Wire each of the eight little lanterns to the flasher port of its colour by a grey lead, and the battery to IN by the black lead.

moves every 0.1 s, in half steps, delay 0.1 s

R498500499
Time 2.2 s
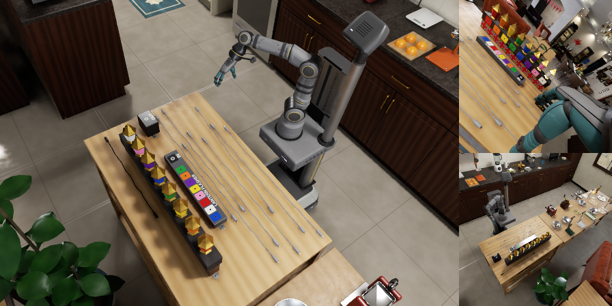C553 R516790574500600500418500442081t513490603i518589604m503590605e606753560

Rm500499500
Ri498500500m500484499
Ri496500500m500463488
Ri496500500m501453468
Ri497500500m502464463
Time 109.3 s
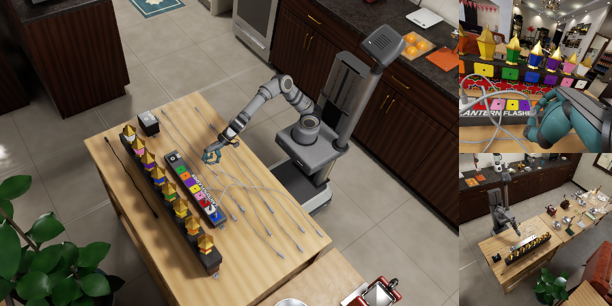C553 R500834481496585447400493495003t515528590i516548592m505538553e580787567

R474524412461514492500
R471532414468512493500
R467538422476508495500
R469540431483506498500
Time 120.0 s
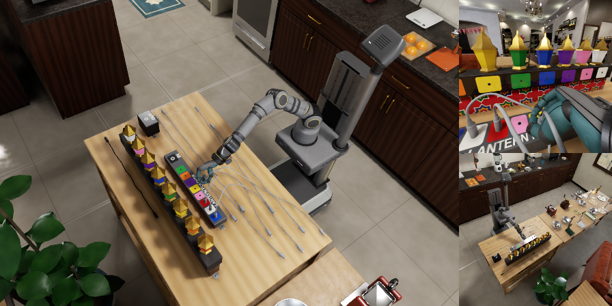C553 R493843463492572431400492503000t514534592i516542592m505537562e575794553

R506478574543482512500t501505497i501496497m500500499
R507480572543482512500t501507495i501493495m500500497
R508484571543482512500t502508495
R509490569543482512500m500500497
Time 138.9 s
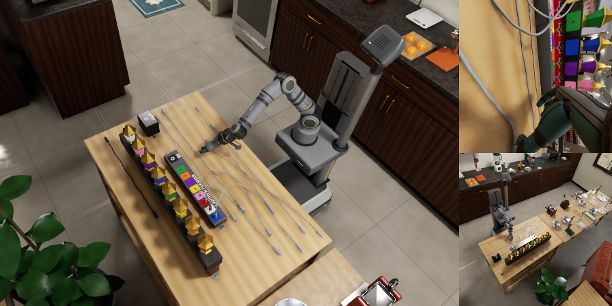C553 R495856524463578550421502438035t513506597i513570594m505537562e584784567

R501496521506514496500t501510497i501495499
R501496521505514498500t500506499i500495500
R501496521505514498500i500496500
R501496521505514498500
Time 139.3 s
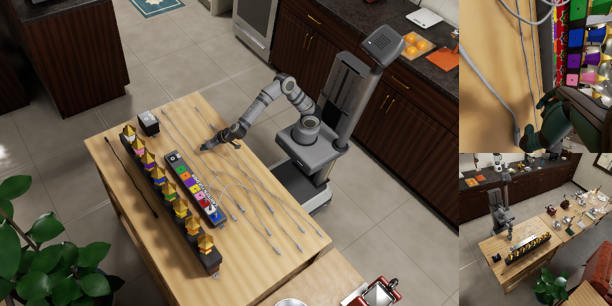C553 R495856528469577555417505445020t514517590i514562591m505537562e583784566

R499498520504514495500
R499496520506514496500t501502500i500499500
R499496520506514496500t501500500i500499500
R502496519505514498500t501503500i501496499m500500499
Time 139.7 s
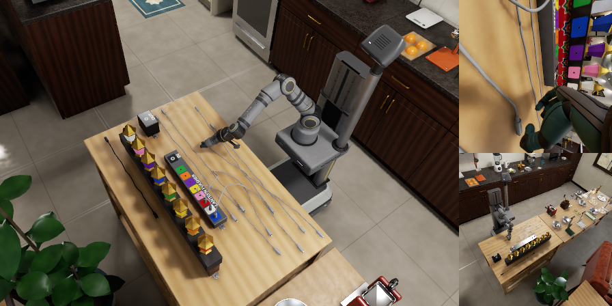C553 R495855531475576560412508453017t513518590i514558591m505537562e583785565

R500498518504512497500t500501500i500499500m500500501
R499498515503510499500t500503499i500497499m500500499
R500498509503506499500t500501500i500502501m500500501
R500498504
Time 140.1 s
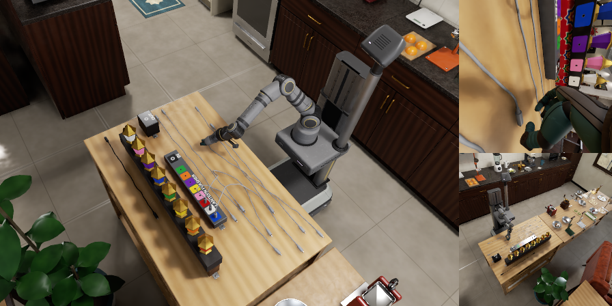C553 R496855534480575564409511459014t514520590i514556591m505537562e582785565

hold
hold
hold
R498510504t500501500
R496520507i500499500
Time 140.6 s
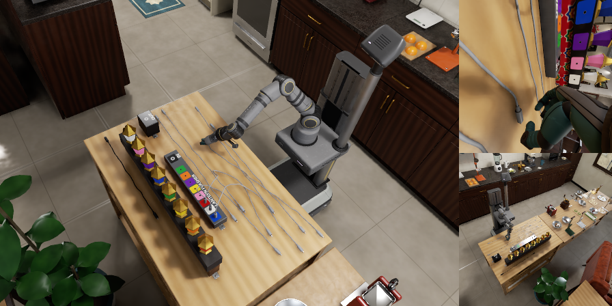C553 R496855535481574564409511461014t514521590i515558592m505537563e582785565

R496534513
R496540513
R497536512
R497528505
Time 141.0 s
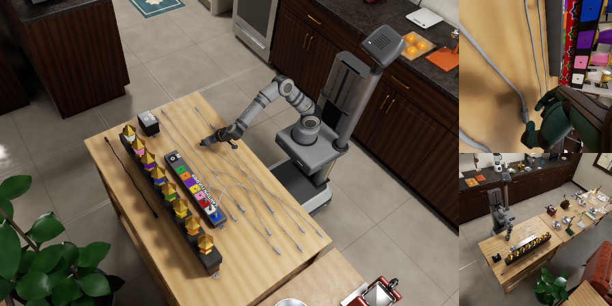C553 R495859537481574565409511461013t514521590i515557592m505537563e581786565

hold
R500508500
hold
hold
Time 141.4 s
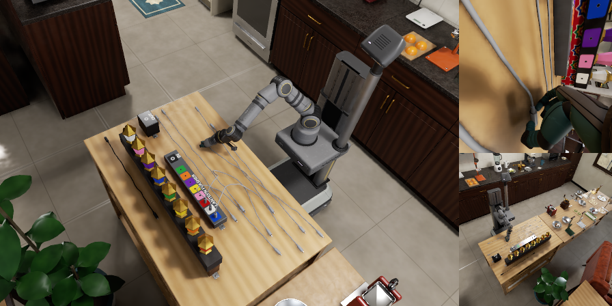C553 R495863537481574565409511461013t514521590i515557592m505537563e580787565

Rt500502500i500497500
Rt500504500i500495500
Rt500504500
Rt501504500i501495500
Ri501495500
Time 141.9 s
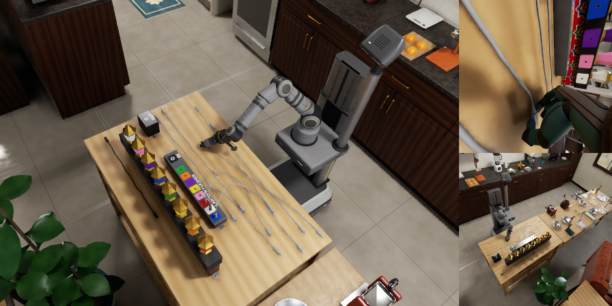C553 R495863537481574564409511461007t514525590i515553592m505537563e580788565

Rt500502500i500495500
Rt500502500i501495500
Rt500499499i500498499m500500499
Rt500503498i501496497m500500498
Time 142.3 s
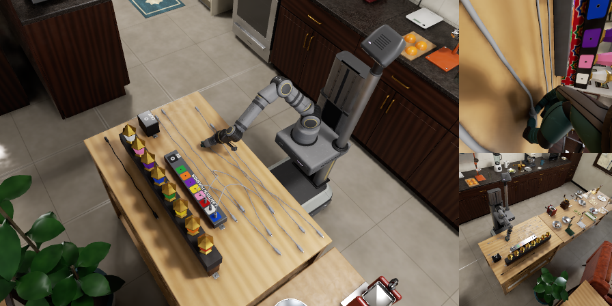C553 R495863537481574564409511461004t515526591i515549592m505537563e580788565

Rt500506496i501494495m500500497
Rt501505498i501496498m500500497
Rt500502499i500498499m500500497
Rm500500497
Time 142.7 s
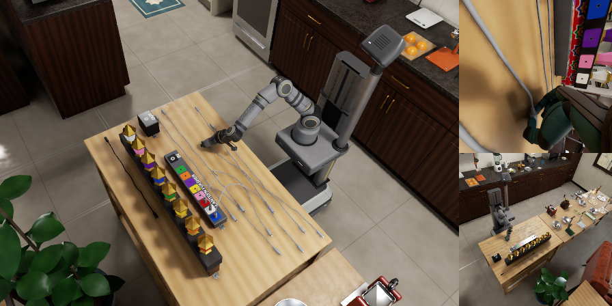C553 R495863537481574564409511461004t515526590i516548591m505537560e580788565

hold
Rt501504499i501496499m500500497
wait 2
R498488499t500505499m500501498
R498472499
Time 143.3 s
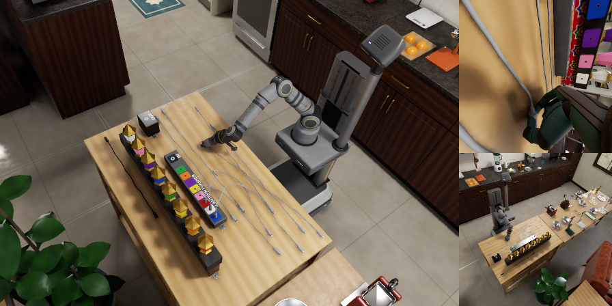C553 R495863537481574564409511461003t515526590i516548592m506537556e580787565

R499446493494502499500e513486509
R500422487487502498500e521482512
R500398478481506497500e525478512
R499382470475506497500e525480508
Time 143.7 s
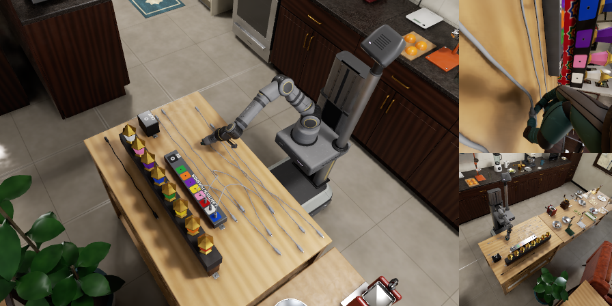C553 R495856536482576563409510461004t515527591i516548592m505538554e582786566

R497374461471508495500e519484503
R499380453465508494500e509492500
R499402444461510494500
R498430437456512494500
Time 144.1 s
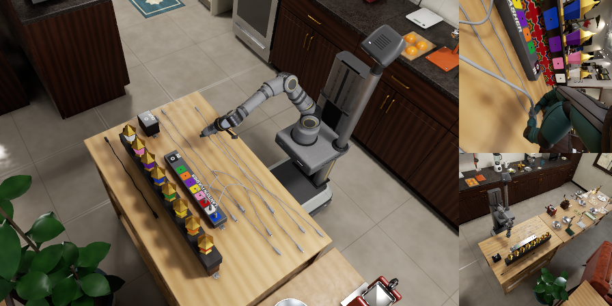C553 R495836530486585550407507463004t515527591i516548592m505538554e585783566

R498464432454512493500t501505498i501495497
R498486428454512493500t501506497i501494496m500500499
R499504428454512493500t501505498i500495497
R498508428454512493500
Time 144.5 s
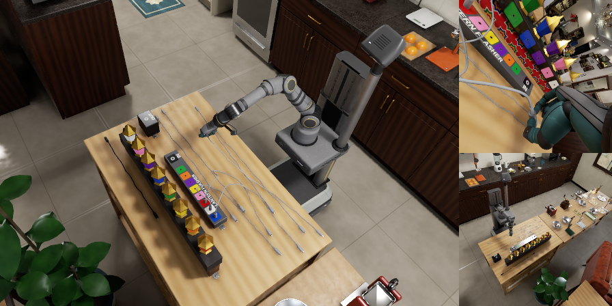C553 R495828518493596527405502469004t515527591i516548592m505538554e583784565

R498512428454512493500t501506497i501494497
R498512428454510493500t501507497i502493497
R499512428454510493500t501508496i502492496
R498512430453512495500t501509496i501491495
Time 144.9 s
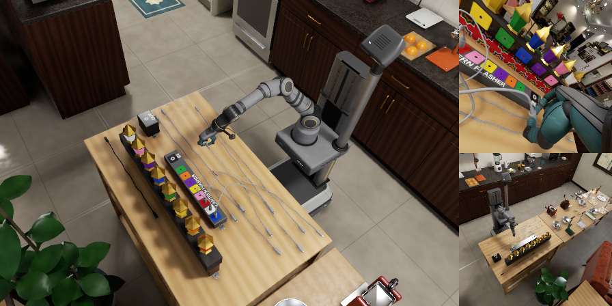C553 R495830504498600502403498476004t515527591i516548592m506538553e580787564

R499512428454512493500t501510495e482518500
R500512427454512493500
R500512427454510493500
R499514428454512493500
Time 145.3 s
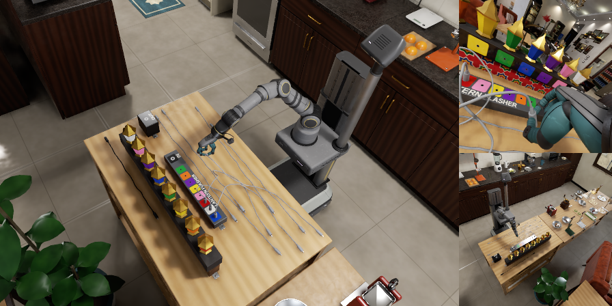C553 R495832491501597476401496483004t515527591i515548592m506538553e578790563

R499514428454512493500
R499514428454512493500
R500516427453512495500
R500516427453510495500
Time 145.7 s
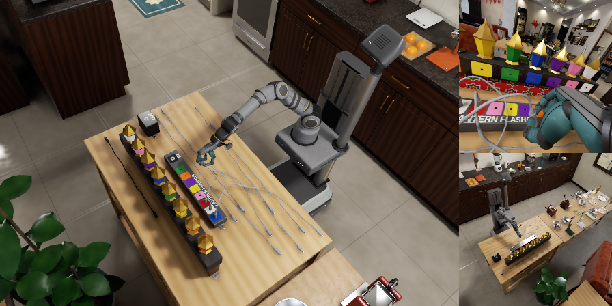C553 R495833480502589454401497490004t515527591i515548592m506538553e575792561

R494524426458510495500
R489532423462508495500t500507496i501493496
R483540425471508495500t500504498i501496498
R480542432479506497500t500505497i501495497
